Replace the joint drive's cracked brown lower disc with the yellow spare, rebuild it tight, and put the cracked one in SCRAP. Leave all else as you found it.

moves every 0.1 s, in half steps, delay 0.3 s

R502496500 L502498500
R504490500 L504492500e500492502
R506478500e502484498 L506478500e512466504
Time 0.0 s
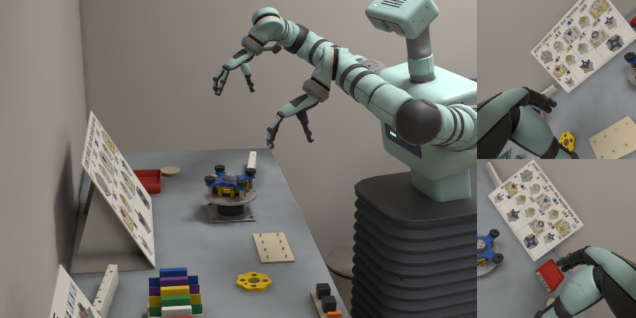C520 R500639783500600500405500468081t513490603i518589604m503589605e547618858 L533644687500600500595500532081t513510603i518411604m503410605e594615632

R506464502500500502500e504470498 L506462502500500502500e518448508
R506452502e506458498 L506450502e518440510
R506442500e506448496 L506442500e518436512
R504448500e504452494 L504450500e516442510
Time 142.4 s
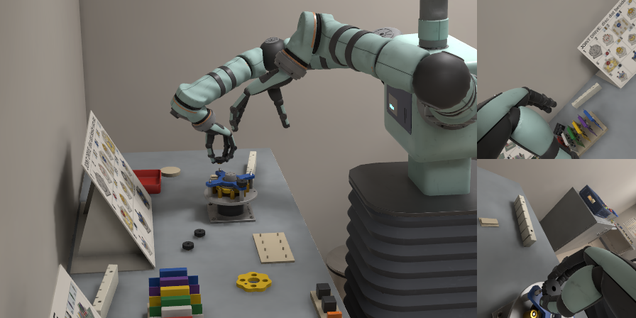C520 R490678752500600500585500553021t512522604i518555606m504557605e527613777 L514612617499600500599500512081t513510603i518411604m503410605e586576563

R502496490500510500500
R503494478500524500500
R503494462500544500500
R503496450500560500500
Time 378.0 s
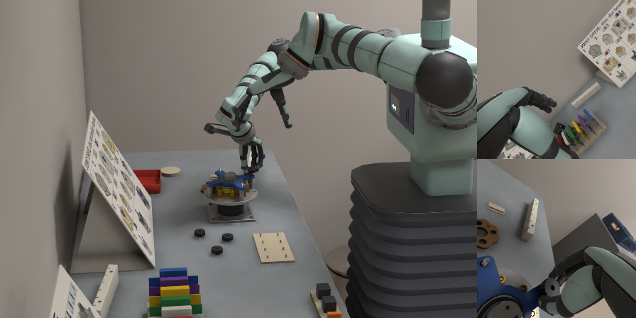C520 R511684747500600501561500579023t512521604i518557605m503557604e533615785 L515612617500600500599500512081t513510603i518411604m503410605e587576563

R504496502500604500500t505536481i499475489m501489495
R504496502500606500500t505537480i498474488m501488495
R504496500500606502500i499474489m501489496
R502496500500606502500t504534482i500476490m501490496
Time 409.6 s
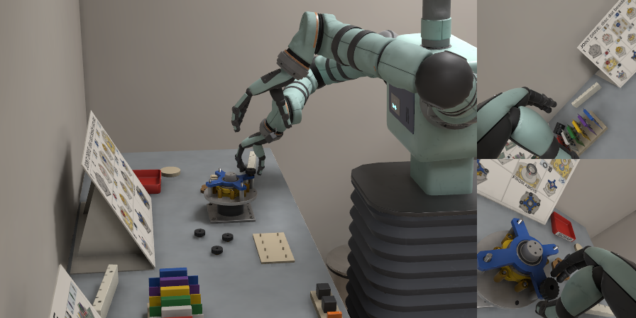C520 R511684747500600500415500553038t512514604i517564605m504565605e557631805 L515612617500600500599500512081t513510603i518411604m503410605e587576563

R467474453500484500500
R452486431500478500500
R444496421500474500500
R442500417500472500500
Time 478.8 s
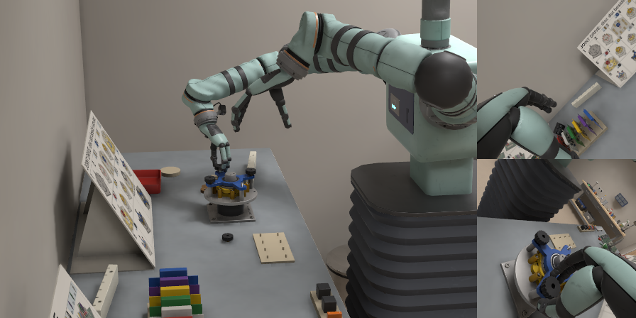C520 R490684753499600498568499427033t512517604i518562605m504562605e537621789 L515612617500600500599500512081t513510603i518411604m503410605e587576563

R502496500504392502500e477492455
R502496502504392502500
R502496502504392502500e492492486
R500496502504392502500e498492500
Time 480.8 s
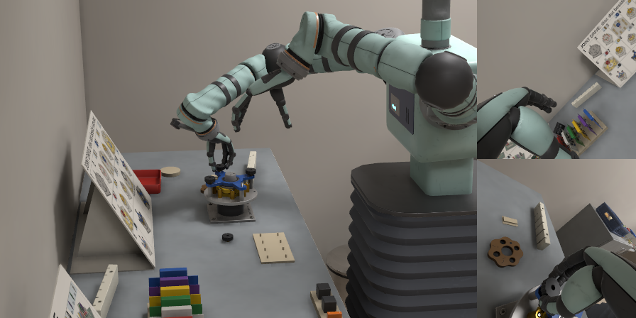C520 R490684753500600500580500560020t512523604i518556605m503556604e528616775 L515612617500600500599500512081t513510603i518411604m503410605e587576563

R504496500498606500500t506536481i498475489m500487495
R504496500498606502500t505530487i498479492m500489497e529520553
R502496500500606500500t504523491i498484494m501493497
R502496500500606500500t503516495i498489497m501495498
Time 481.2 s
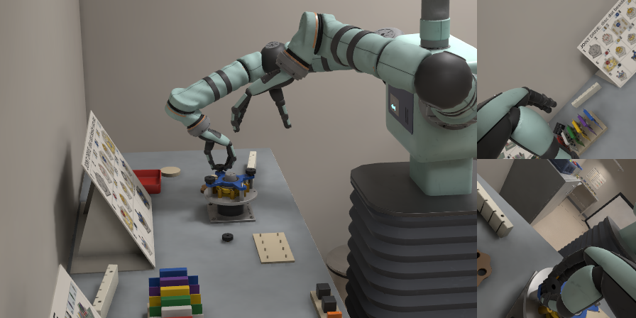C520 R490684753500600501599500485019t512524604i519555605m503555604e530616779 L515612617500600500599500512081t513510603i518411604m503410605e587576563

R502498500498606502500t501510497i500492498m501497499
R502498502498606502500t500507499i499494499m501498500
R502496502500604502500t500506499i499495499
R502498502500606502500t500509498i499492498m500497499
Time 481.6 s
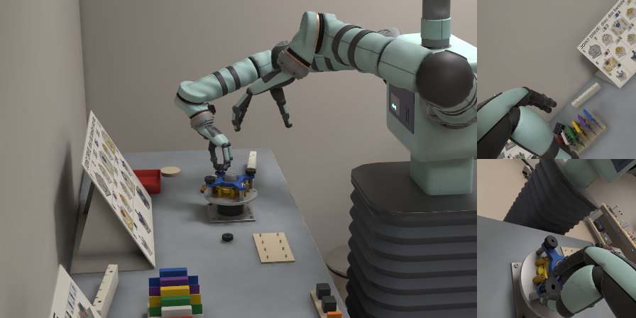C520 R490684753500600501556501417020t514523604i518556605m503555605e541617795 L515612617499600500599500512081t513510603i518411604m503410605e587576563

R502498502500606502500t500512497i499491497m500496498e547456545
R502498502500600502500i499490497
R502498502498582502500t501515495i499488496m501495498
R502498502498566502500t501519494i499485496m501493498
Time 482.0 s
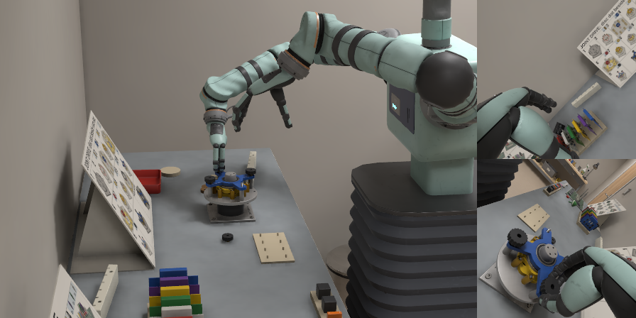C520 R490684753501600502478502402021t513523604i518557605m503556605e553610807 L515612617500600500599500512081t513510603i518411604m503410605e587576563

R504498502500560500500t501522492i499484495
R504498500500564500500t501523491i499483494m500492497e514516510
R504500500500576500500t502521492i499484494m500492497
R502498502500586502500t503519494i498486496m500493498
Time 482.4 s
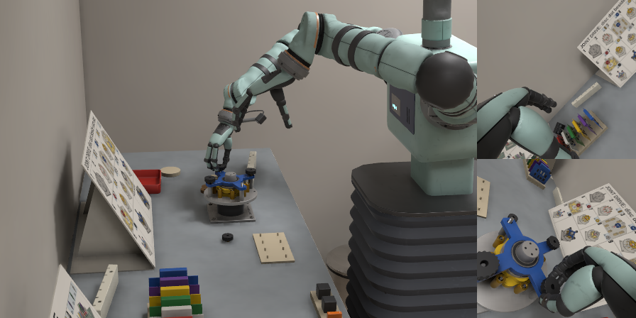C520 R490684753501600501423501436020t513523604i518556605m504556605e555602809 L515612617500600500599500512081t513510603i518411604m503410605e586576563

R502498502502594502500t503517495i498488496
R502498502502604502500t502515495i498488496m500494498
R502498502500608500500t501513496i499489497m501495498
R502498502502598500500t500512497i499491498m501496499
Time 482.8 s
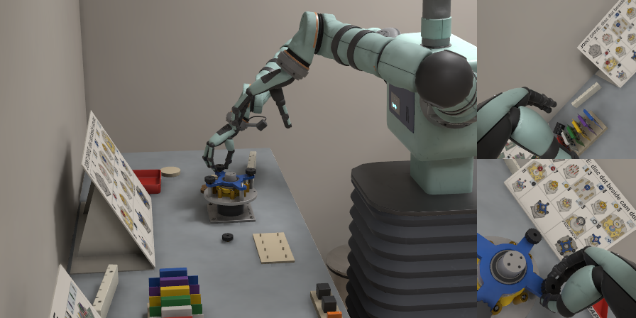C520 R490684753501600500400501494020t513523604i518556605m503555605e555611809 L515612617500600500599500512081t513510603i518411604m503410605e587576563

R502498502504556500500t500512497
R502496500502518500500t500512497m500497499
R504498502t501512497i499493498
R504498502t501510498i499494498m500498499
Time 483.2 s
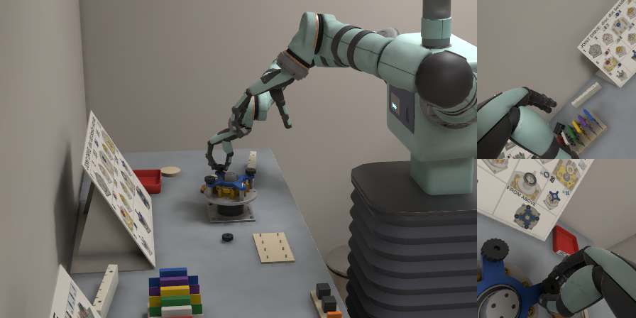C520 R490684753500600499416500554021t513522604i518556605m504555605e547618801 L515612617500600500599500512081t513510603i518411604m503410605e587576563

R504498502502498500500t501507499i499496499
R504498502502496500500t500502500i500498500m500499500
R504498502500488498500t500499500i501500500m500501500
R504498502500474498500i500501500m500502500
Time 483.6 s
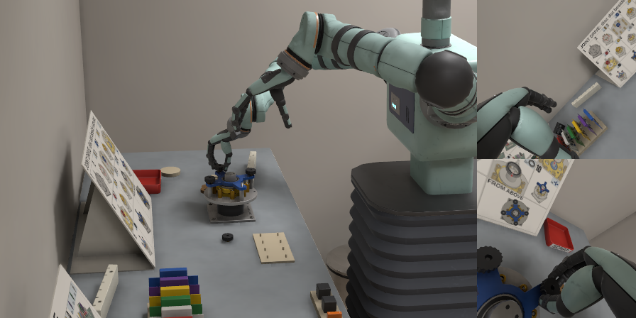C520 R490684753499600500418500557021t513522604i518556605m504555605e547618801 L515612617500600500599500512081t513510603i518411604m503410605e587576563

R502498502500456500500t499498500i500502500m500502500
R502498502500426500500t499498500i499502500m500503500
R504498500500402500500t499495500i500505500m500505500
R504496500498394500500t500497500i500504500
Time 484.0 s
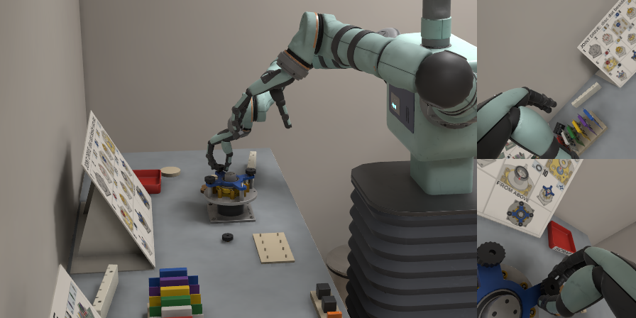C520 R490684753500600500410500545025t513520605i518558606m503557605e550617804 L515612617500600500599500512081t513510603i518411604m503410605e587576563

R502496502498396498500e518454518
R500496502498410500500e498450502
R498494500496428502500
R498494502498436500500i500499500
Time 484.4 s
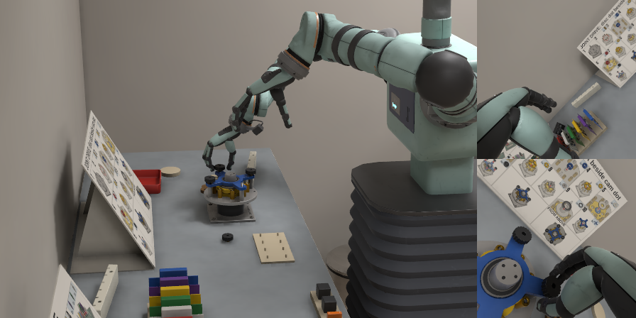C520 R491684753501600501403501475033t512516605i518562606m503562605e557609810 L515612617499600500599500512081t513510603i518411604m503410605e587576563

R498496502500430500500e494522496
R500496500500422500500
R502496500498414500500
R502494498498404500500
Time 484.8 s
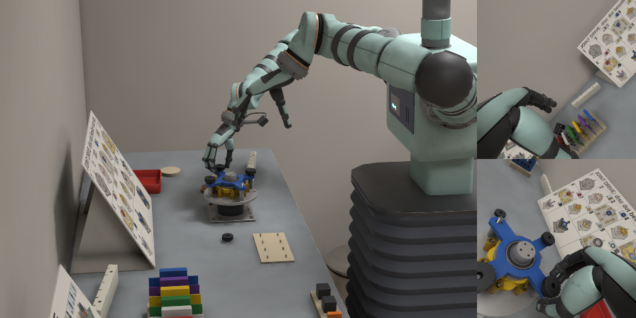C520 R490684754500600502432502427033t512516605i518562606m503562605e555605809 L515612617500600500599500512081t513510603i518411604m503410605e587576563

R502496496498396498500
R500496496500394498500
R500496498500392500500
R502496498502392500500e434512420
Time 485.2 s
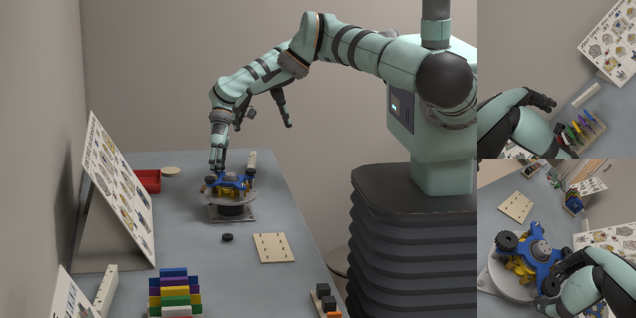C520 R490684753500600500504500400033t512516605i518562606m503562605e549616804 L515612617499600500599501512081t513510603i518411604m503410605e587576563

R502496498504392500500
R502496500504392500500
R502498500504392500500
R502496500504392502500
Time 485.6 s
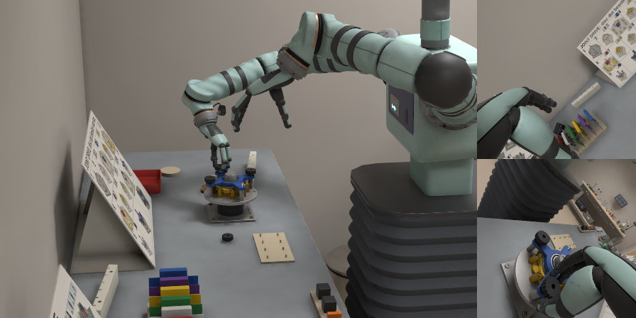C520 R490684753500600499568499427033t512516605i518562606m503562605e536620788 L515612617500600500599500512081t513510603i518411604m503410605e587576563

R502496500504392502500e477490455
R502496500504392502500
R500496500504392502500e494496486
R500496502504392502500e498494500
